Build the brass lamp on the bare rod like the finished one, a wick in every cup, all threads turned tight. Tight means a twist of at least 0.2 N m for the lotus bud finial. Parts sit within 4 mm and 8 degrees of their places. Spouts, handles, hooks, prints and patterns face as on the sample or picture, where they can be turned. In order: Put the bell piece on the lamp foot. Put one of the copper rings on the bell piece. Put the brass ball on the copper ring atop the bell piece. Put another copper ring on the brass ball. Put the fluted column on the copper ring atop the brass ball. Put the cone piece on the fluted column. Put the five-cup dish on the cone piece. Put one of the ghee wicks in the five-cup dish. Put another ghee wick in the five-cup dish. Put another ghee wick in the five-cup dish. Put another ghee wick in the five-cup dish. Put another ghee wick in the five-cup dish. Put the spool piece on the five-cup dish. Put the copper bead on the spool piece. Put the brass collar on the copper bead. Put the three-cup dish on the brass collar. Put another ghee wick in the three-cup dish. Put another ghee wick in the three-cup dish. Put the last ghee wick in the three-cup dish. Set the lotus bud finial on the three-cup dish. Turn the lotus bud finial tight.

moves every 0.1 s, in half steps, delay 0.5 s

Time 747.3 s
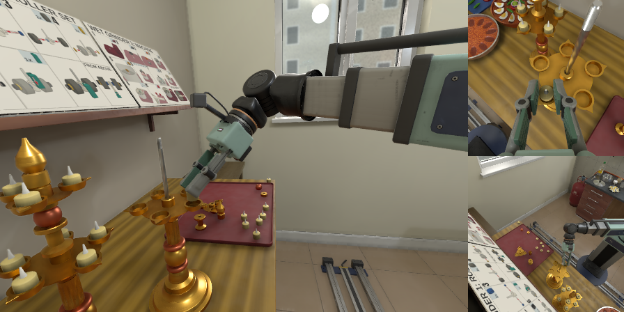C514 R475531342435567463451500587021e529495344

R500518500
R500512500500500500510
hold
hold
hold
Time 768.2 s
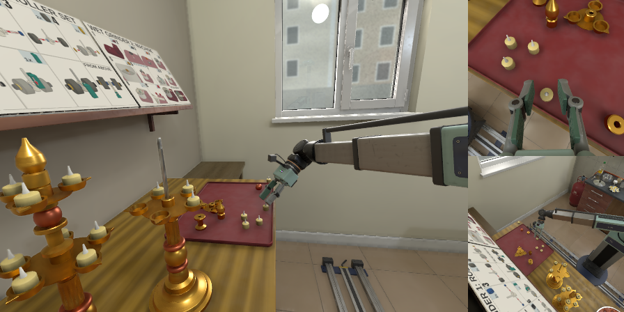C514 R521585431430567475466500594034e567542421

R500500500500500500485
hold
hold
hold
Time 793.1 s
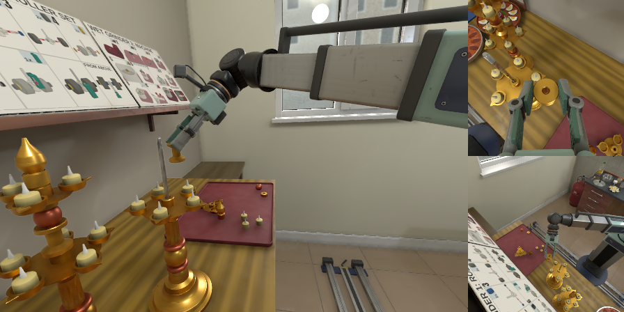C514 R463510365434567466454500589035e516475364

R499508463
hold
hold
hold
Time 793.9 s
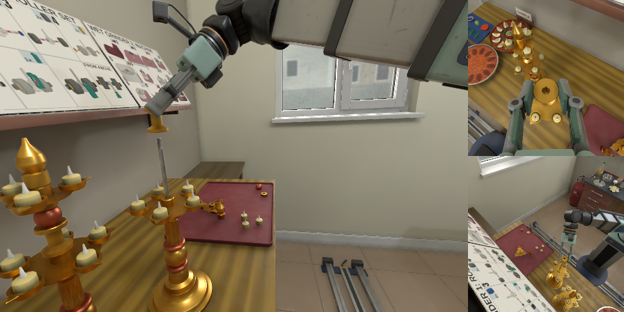C514 R462496345432567469458500591035e518466347

R500518500
R500516500
R502512500
hold
hold
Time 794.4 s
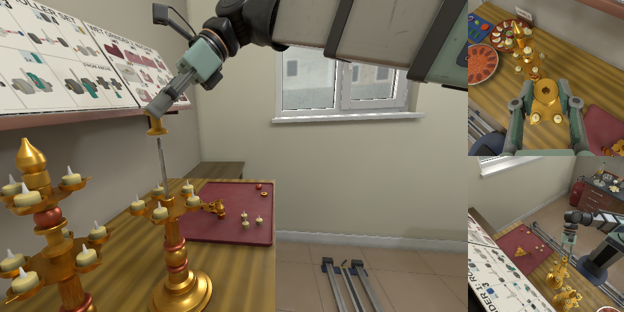C514 R462497345432567469458500591035e518467347

R500500500
hold
hold
R500510500
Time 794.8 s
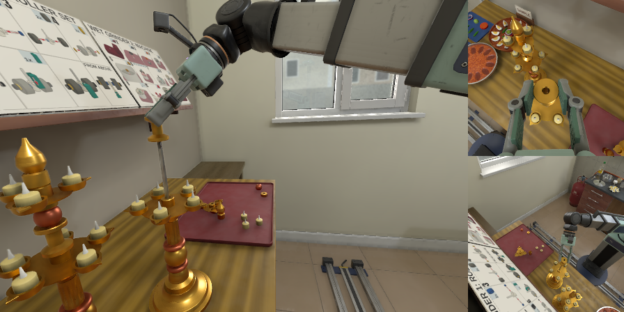C514 R462500345432567469458500591035e518469346

R500522500
R500548500
R500570500
R502590500
R502600500
R502596500
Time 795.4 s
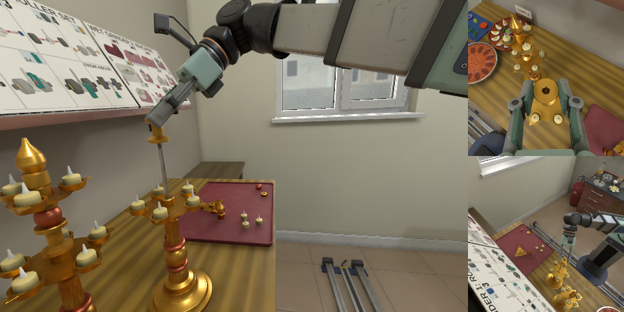C514 R462501345432567469458500591035e518470346

R500584500
R500562500
R502544500
R502526500
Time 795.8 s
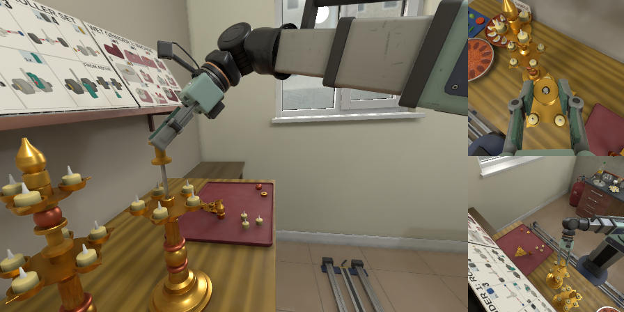C514 R462514345432566469458500591035e518481346

R502514500
R500506500
hold
hold
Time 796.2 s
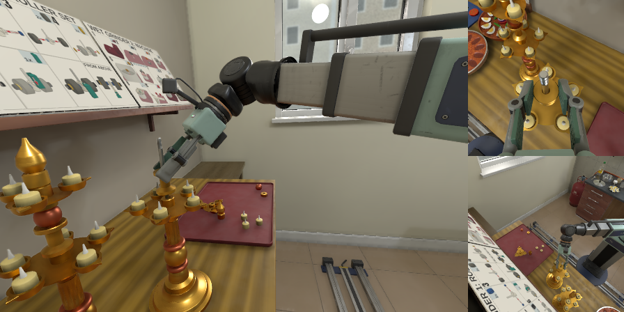C514 R462526345432567469458500591035e519491346

R500500500
hold
hold
hold
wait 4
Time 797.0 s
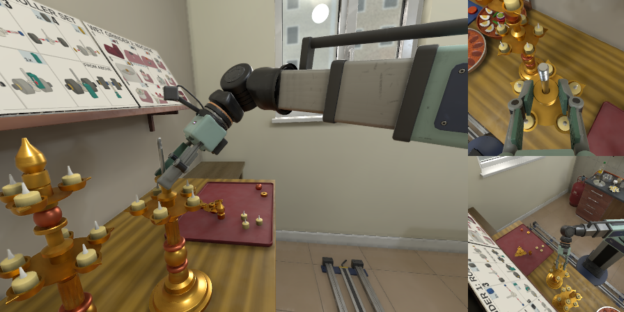C514 R462527345432567469458500591035e519492346

R500500500500500500515
hold
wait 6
R507496504
R519490510
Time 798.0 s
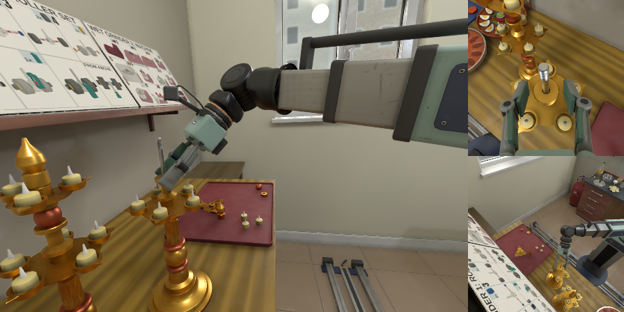C514 R462527345432567469458500591050e519492346

R536480520
R551476531500500500493
R558484552
R561500574
R556520595
R552538613
R550550622
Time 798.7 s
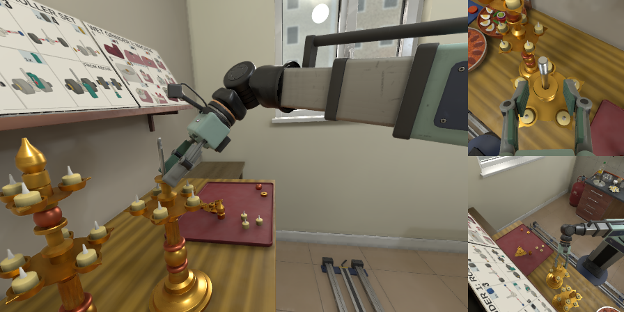C514 R466525347432567469458500591050e523490348

R550556628
R550556628
R548556628
R548556628
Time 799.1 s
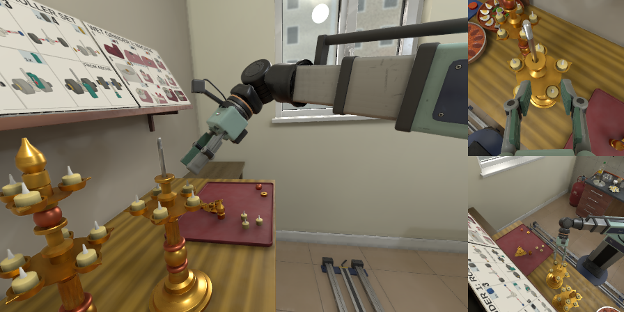C514 R475526359432567469458500591043e530492360

R550556628
R550556628
R549556626
R548556628
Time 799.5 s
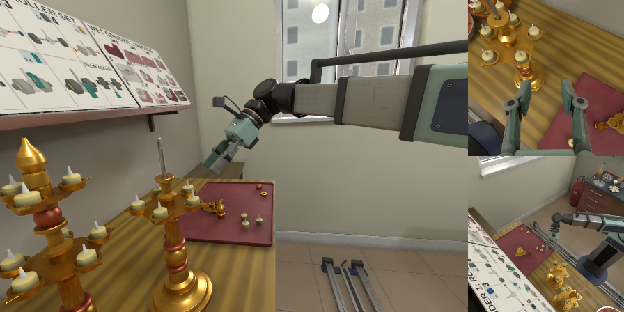C514 R483534380432566469458500591043e536499379

R550558628
R550556630
R550558630
R548556630
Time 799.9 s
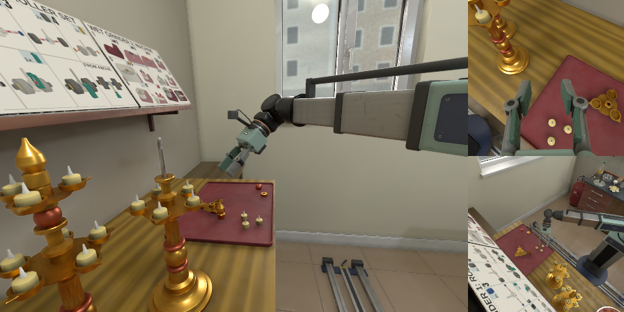C514 R491543400432566469458500591043e541507398

R548556628
R548556628
R550558628
R550556628
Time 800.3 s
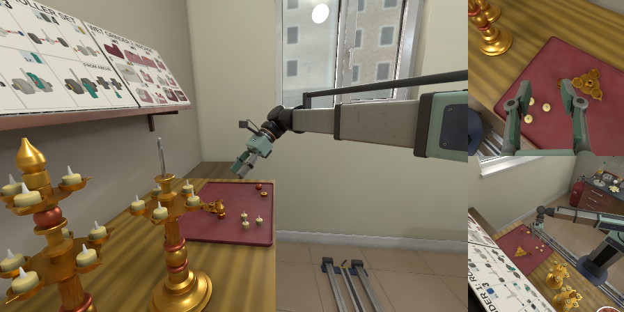C514 R499553421432566469458500591043e547515418

R549556626
R547556625
R546556623
R541554609
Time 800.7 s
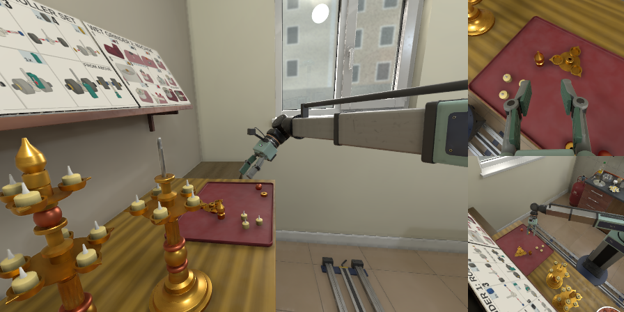C514 R506562442432567469458500591043e553523439

R534550590
R523540560
R515528536
R509516518
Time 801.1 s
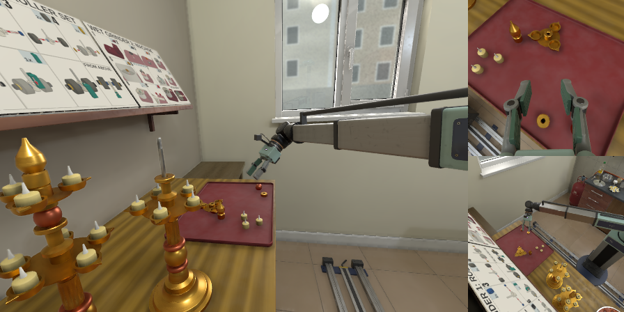C514 R514571463432567469458500591043e559531459

hold
hold
hold
hold
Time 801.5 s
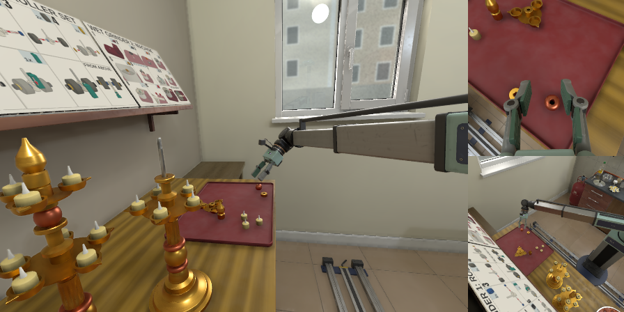C514 R519579477432567469458500591043e563537471

R500508500
R500516498
R500532498
R498542499
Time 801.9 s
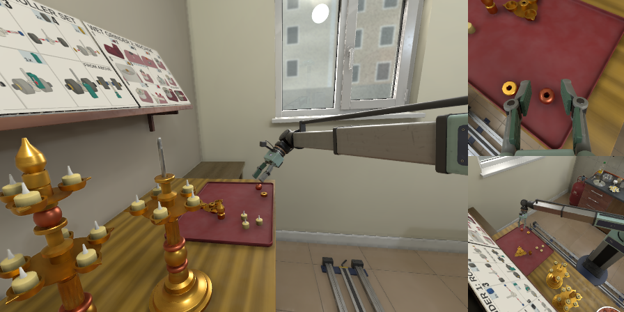C514 R520580478432567469458500591043e563538472

R498546500
R500542500
R500530500
R500518500
R500510500
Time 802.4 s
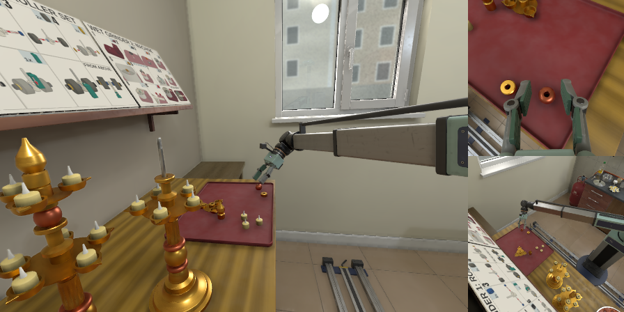C514 R520584478432567469458500591043e563542471

hold
R500502500500500500476
hold
hold
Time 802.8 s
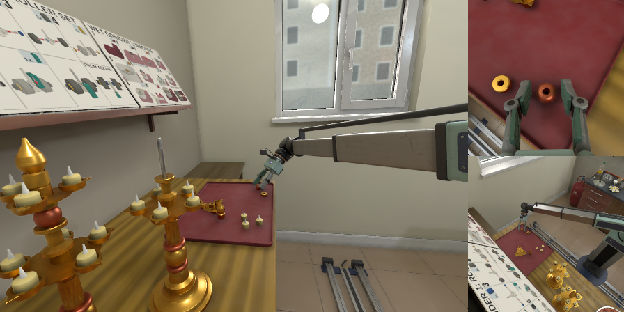C514 R520590478432567469458500591043e563547472

hold
hold
hold
R500492500
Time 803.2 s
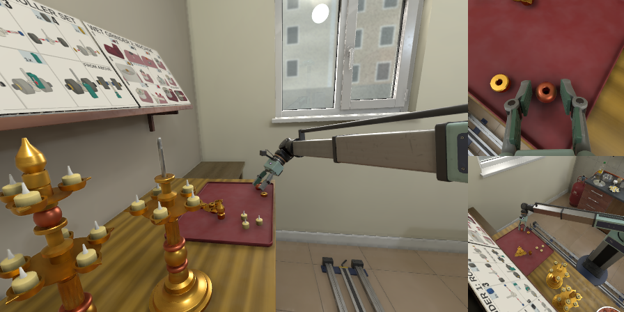C514 R520590478432567469458500591029e563547472

R499480496
R494460483
R485444464
R472430437
R462422412
R454418394
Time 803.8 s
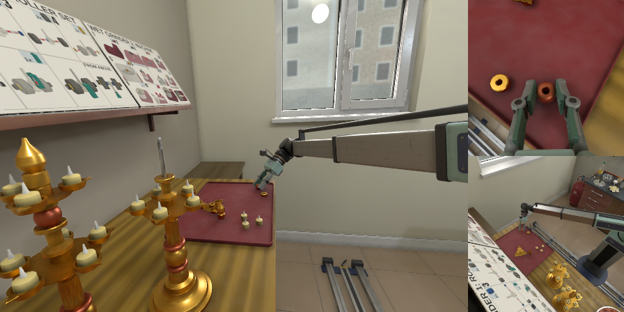C514 R520589478432567469458500591029e563546472

R449418385
R449418385
R449420385
R449420385
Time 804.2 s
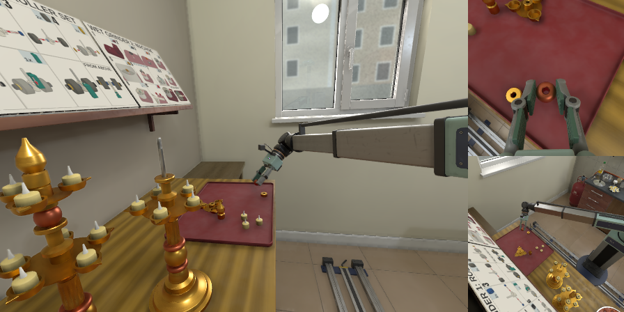C514 R516579470432567469458500591029e560537463

R449420385
R449420383
R449418385
R451420384
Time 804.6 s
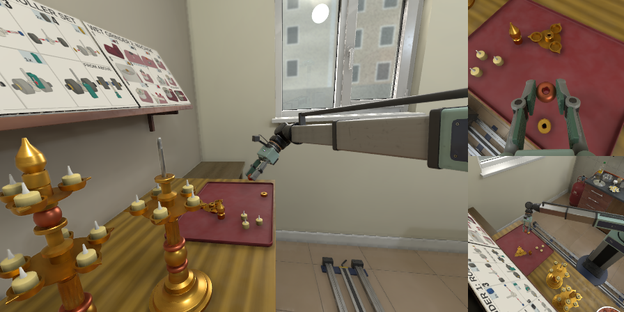C514 R508566451432567469458500591029e553525445

R452420386
R451422384
R449420385
R449420385
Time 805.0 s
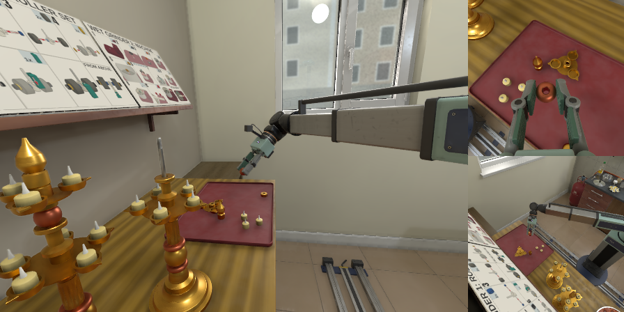C514 R500553433432567469458500591029e547514426

R450420387
R452422386
R451420384
R449420383
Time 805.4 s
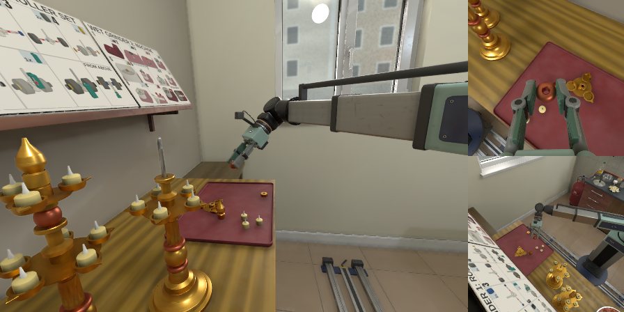C514 R492540414432567469458500591029e541503408

R449418383
R449420385
R450420387
R449422385
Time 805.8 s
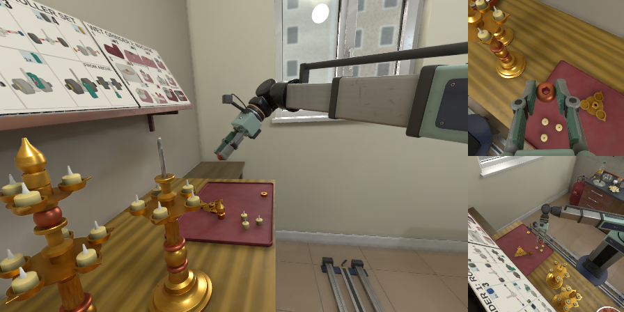C514 R484527395432567469458500591029e534492391

R449420385
R451426384
R452438386500500500500
R457462397
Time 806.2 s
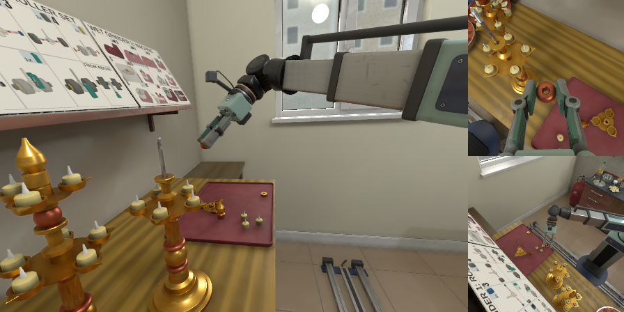C514 R476514376433567469458500591029e528481374

R463484414
R475502440
R485510464
R492508483
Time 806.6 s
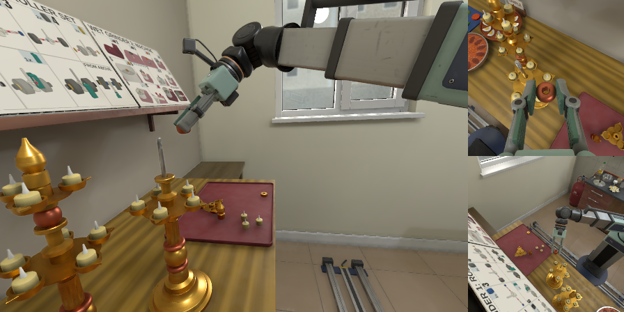C514 R468502358433567469458500591029e522471357

hold
R500502498
hold
hold
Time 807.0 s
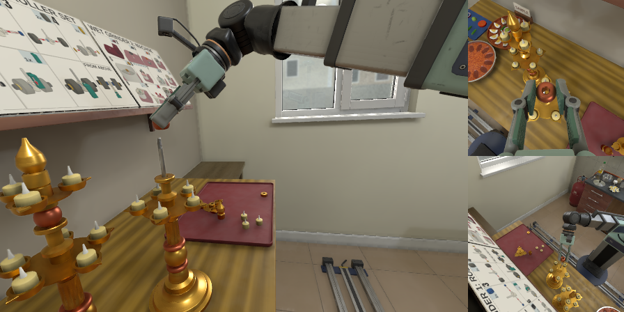C514 R463501346433567469458500591029e518470347

R500504500
R500510500
R500516500
R500518500
R500516500
R500510500
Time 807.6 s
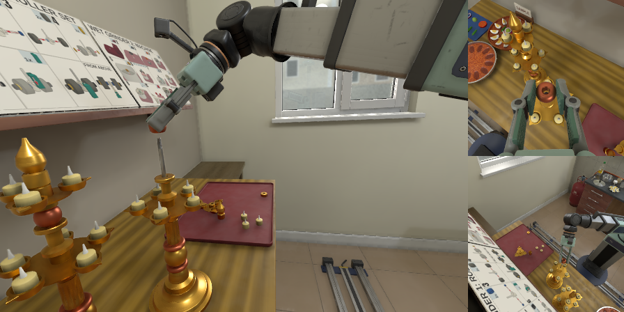C514 R462502345432567469458500591029e518471346

R500506500
hold
hold
hold
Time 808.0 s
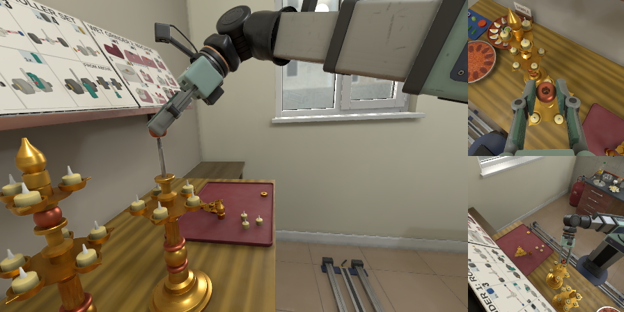C514 R462504345432567469458500591029e518473346

R500510500
R500522500
R500544500
R502562500
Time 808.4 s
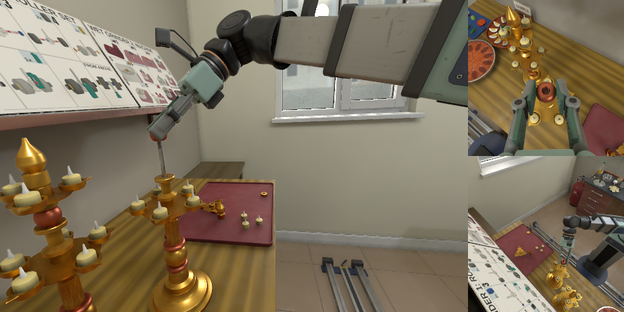C514 R462505345432567469458500591029e518474346

R502570500
R502568501
R500554500
R500540500
R500524500
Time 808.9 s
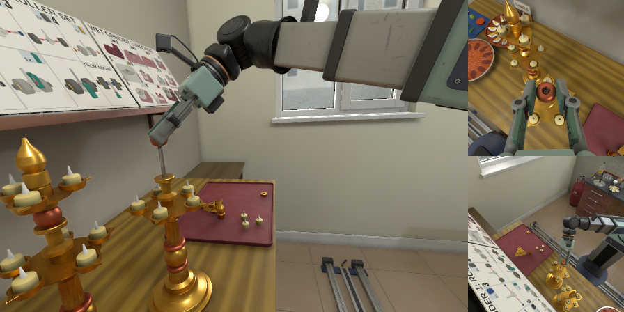C514 R462510345432567469458500591029e518478346

R502514500
hold
hold
hold
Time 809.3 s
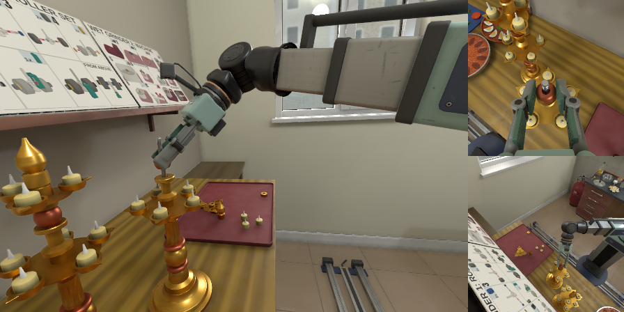C514 R462520345432567469458500591029e519487346

R500500500
hold
hold
hold
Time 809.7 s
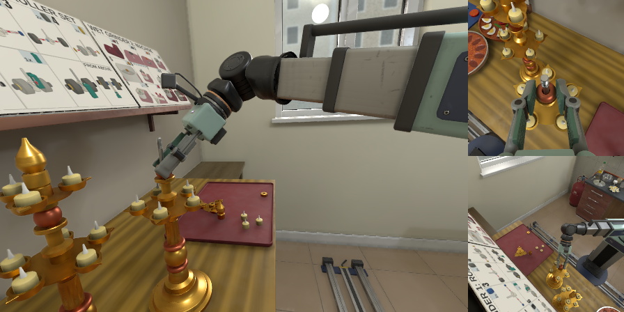C514 R462522345432567469458500591029e519488346

hold
hold
hold
hold
R500500500500500500515
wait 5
R509496504
R519490510
R538480520
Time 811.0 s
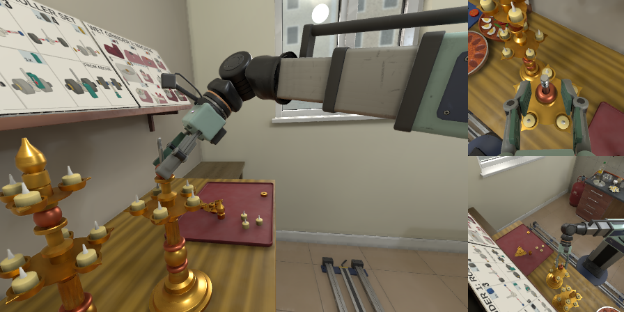C514 R462522345432567469458500591044e519488346

R553474532500500500497
R562486551
R564504569
R561530588
R558552605
R557564616
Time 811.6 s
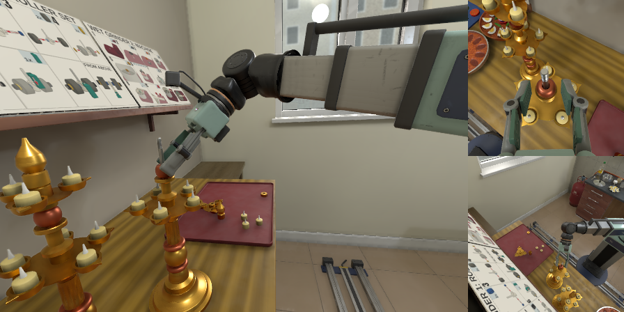C514 R466520347432567469458500591044e523486348

R556570620
R556572620
R558572620
R558572620
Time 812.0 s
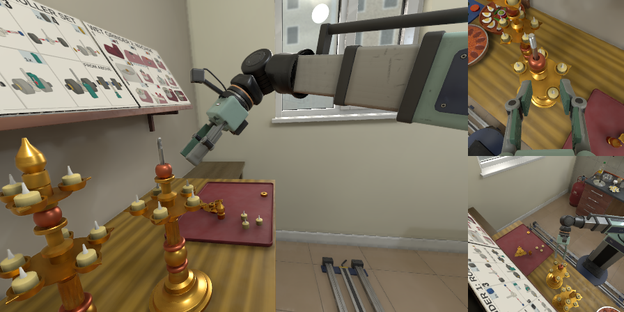C514 R476521358432567469458500591041e531488359

R558570620
R555570618
R555570616
R555570616
